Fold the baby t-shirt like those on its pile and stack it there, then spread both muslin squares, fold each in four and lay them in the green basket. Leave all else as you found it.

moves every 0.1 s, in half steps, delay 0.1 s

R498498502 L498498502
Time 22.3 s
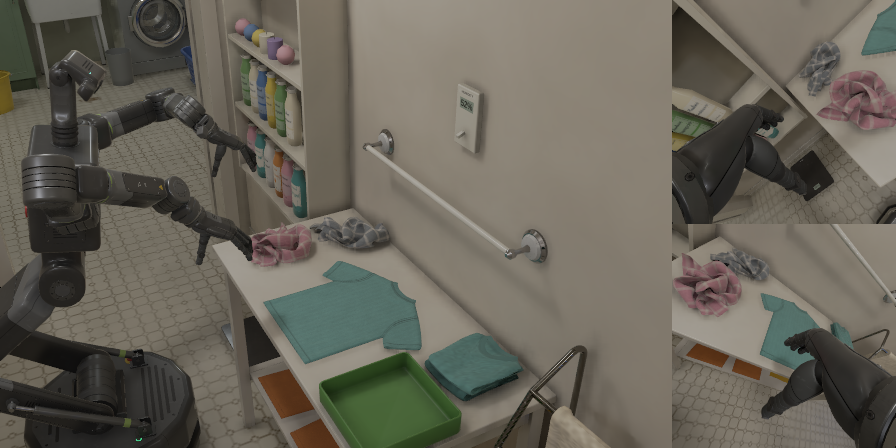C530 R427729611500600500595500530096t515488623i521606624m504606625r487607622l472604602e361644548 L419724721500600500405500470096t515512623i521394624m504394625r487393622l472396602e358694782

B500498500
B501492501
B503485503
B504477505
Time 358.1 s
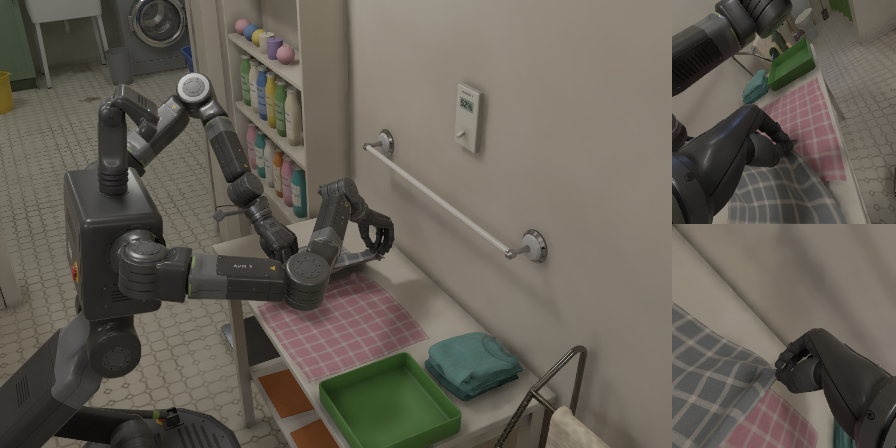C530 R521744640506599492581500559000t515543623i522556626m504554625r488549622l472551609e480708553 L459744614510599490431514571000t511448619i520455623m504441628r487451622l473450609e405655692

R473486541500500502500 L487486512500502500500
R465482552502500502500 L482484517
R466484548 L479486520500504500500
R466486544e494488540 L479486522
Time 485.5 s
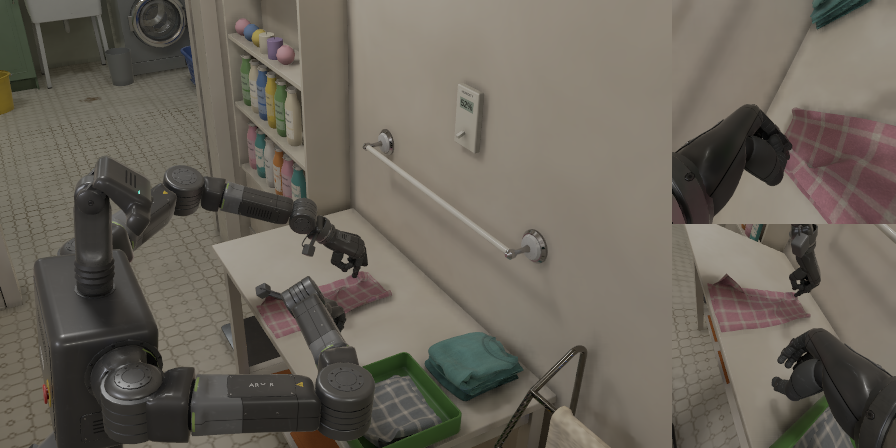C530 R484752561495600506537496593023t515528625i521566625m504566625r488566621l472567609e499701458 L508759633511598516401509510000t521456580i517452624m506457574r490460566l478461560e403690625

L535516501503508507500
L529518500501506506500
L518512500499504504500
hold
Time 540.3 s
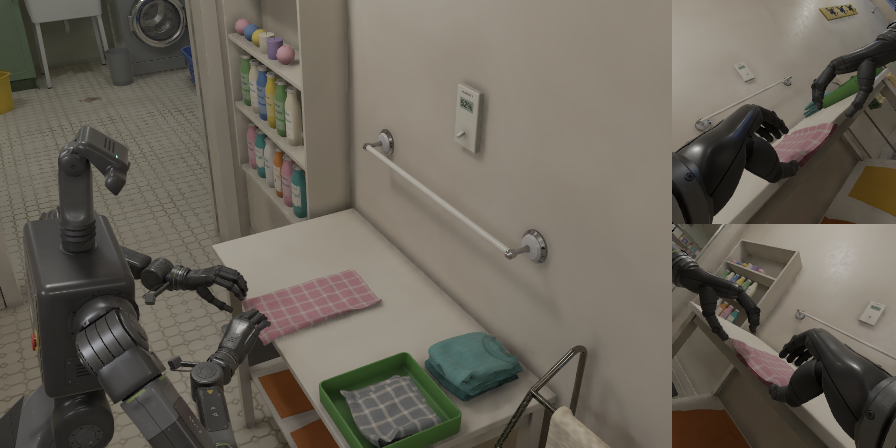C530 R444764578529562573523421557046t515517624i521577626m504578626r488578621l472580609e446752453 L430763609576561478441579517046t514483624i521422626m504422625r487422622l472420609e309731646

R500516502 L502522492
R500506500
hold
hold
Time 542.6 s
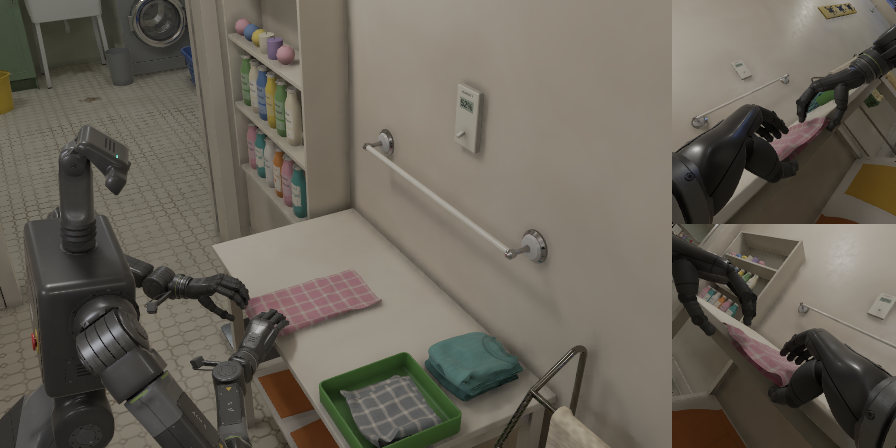C530 R454771587529562573523421557052t515514624i521581626m504581626r488580621l472583610e448755461 L431768608576562478441579517046t514483624i521422626m504422625r487422622l472420609e310735645

R499490494t500503500i500495500r500495500l500496500
R499490494t500502500i500495500m500495500r500495500l500496500
R497492493t500503500i500495500m500495500r500495500
R497494493t500503500i500495500m500495500r500495500l500496500
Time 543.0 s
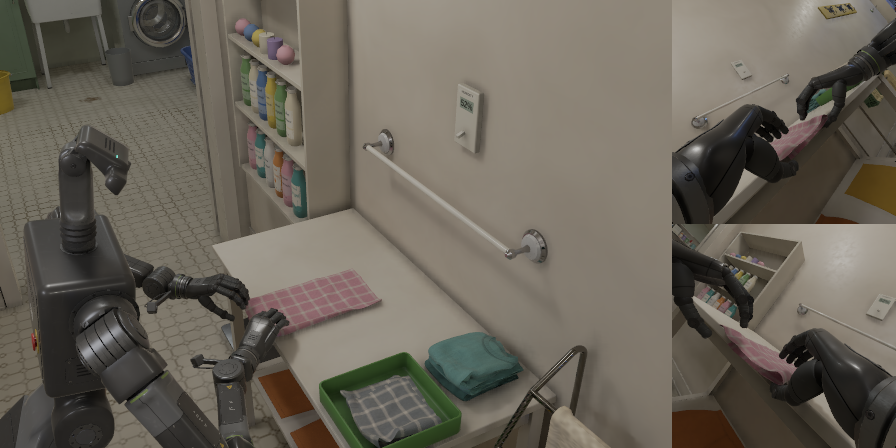C530 R454769587529562573523421557041t515520624i521575625m504575625r488575621l472577610e449754460 L431768608576561478441579517046t514483624i521422626m504422625r487422622l472420609e310735645

R497494493t500505500i500495500m500495500r500495500l500496500
Rt500503500i500495500m500495500r500496500l500496500
R499496496t500505500i500495500m500495500r500496500l500493500
R499498496t500508500i500495500m500495500r500496500l500495500
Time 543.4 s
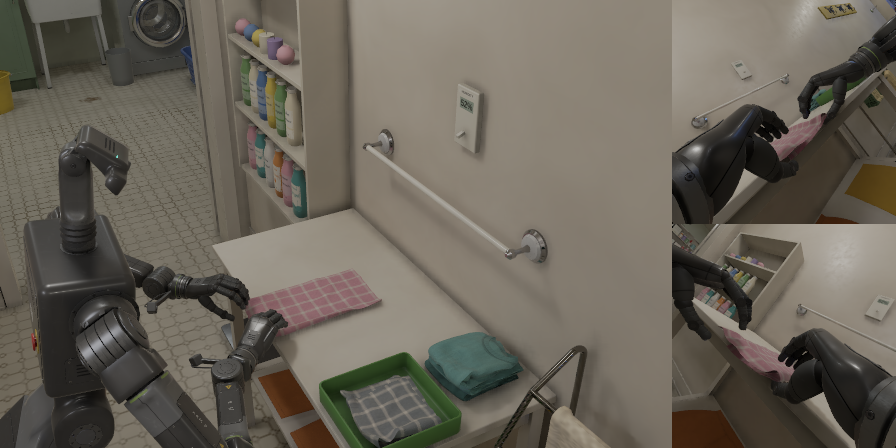C530 R454768586530562573523421557030t515524624i521568625m504569625r488568621l472572610e449753459 L431768608576561478441579517046t514483624i521422626m504422625r487422622l472420609e310735645

R497500495t500510500i500495500m500495500r500493500l500494500
Rt500509500i500495500m500495500r500496500l500494500
R498502498t500503500i500495500m500495500r500495500l501494500
R498500498i500498500m500499500r500495500l501494500
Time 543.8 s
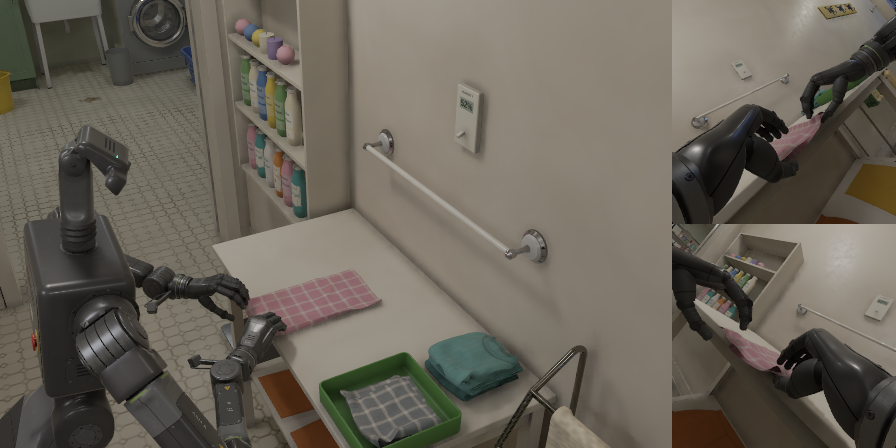C530 R453768585529562573523421557013t515534624i521562625m504562625r488562621l472564610e449753458 L431768608576562478441579517046t514483624i521422626m504422625r487422622l472420609e310735645

Rt501509497i500494498m500497499r500494500l500495500
R500498498t502521492i499489496m501494497r500495500l500496500
R501500496t503528487i499485494m501492496
Rt503522489
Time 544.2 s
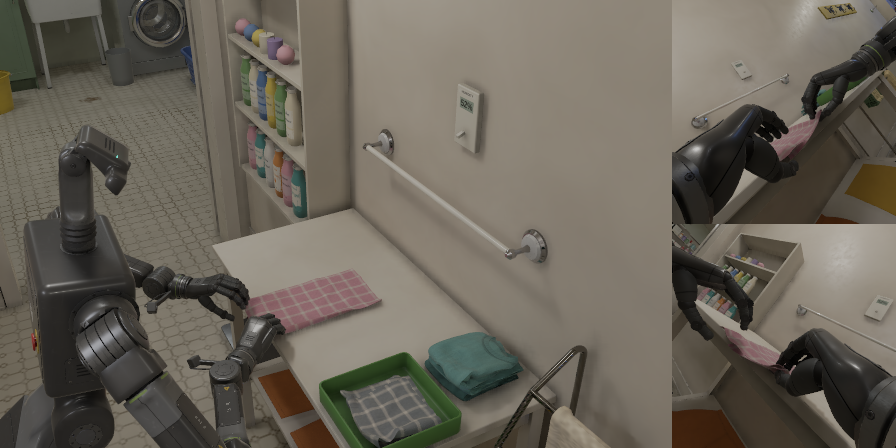C530 R453768585530562573523421557000t516542622i521556624m504558624r488556622l472557610e449753458 L431768608576562478441579517046t514483624i521422626m504422625r487422622l472420609e310735645

Rm500494498
Rt503522489r500499500l500499500
Rt503523489i499486494
Ri499485494m500493498r500499500l500498500
Rr500499500
Rm500493497r500499500
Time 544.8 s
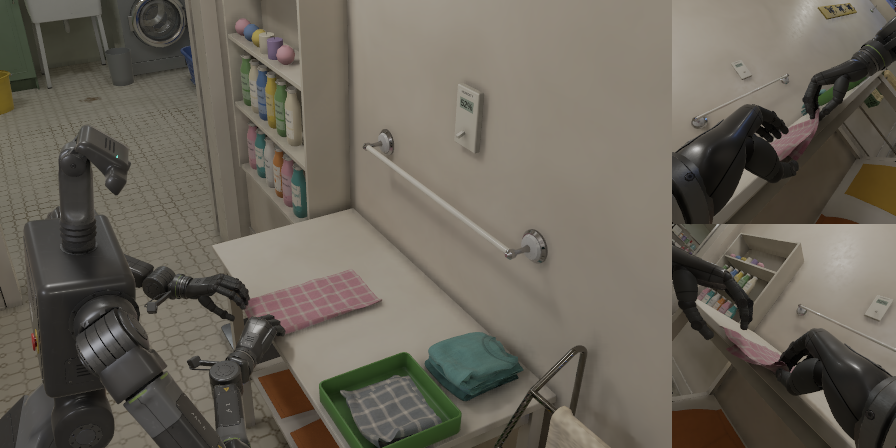C530 R453769585530562573523421557000t515542622i519557625m504556624r488553621l472555610e449753458 L431768608576562478441579517046t514483624i521422626m504422625r487422622l472420609e310735645

Rt503524488i501484494r500499500
hold
Rm501493497
Rr500499500l500499500
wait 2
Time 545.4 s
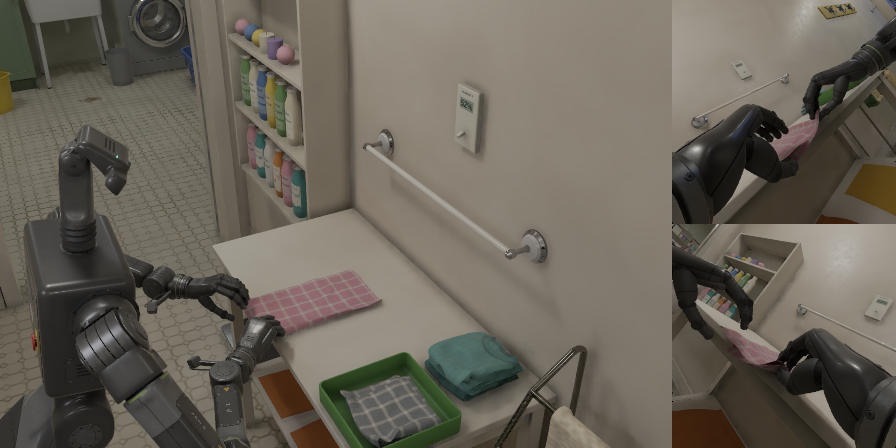C530 R453769585530562573523421557000t517542622i523557625m505556624r488552622l472554610e449753458 L431768608576562478441579517046t514483624i521422626m504422625r487422622l472420609e310735645

hold
R504500503t502523489 L500486502t501499500i500501500m500501500r500501500l500501500
R505500507t501514494i498490496m500496498r500503500l500503500 L499474504t501498500i500502500m500502500r500502500l500502500
R505502507t499496500i498502499m500505500r500511500l500508500 L501470506t501495500i500503500m500501500
R501504506t499492502i499502500m499504501r500508500 L502472509t500498500m500502500r500502500l500502500
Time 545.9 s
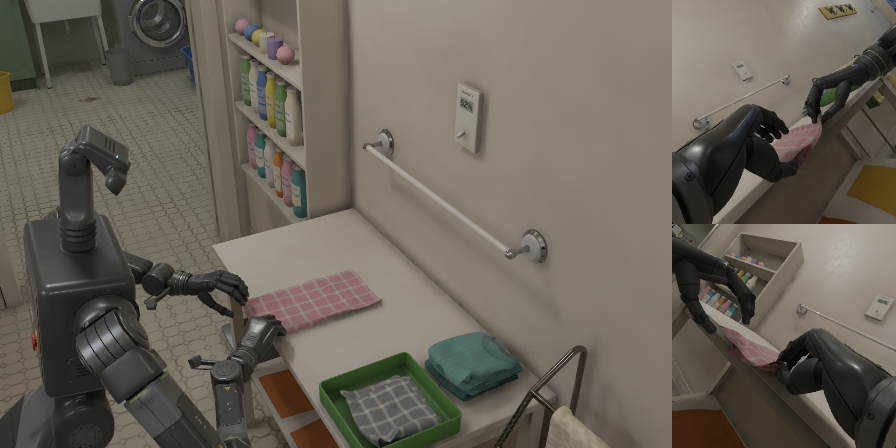C530 R454769586530562573523421557000t516542622i522557625m504557624r488556621l472557610e449754459 L431764609576561478441579517042t515481624i521424626m504424625r487424622l472422609e309733645

R498508502t499484503i499509501m499509501r500508500l500511500 L504474509t500497500i500503500
R491512496t499478502i500513501m500512501r500509500l501509500e494504499 L506474511t500499500m500503500r500503500l500502500
R479516485t500469501i500516500m500516500r500514500l500513500e490504490 L509476514501496504500t500497500i500503500m500501500r500502500
R468508477t500480500l500511500 L516478520501494506500t500493499i500505499m500502500r500503500l500503500
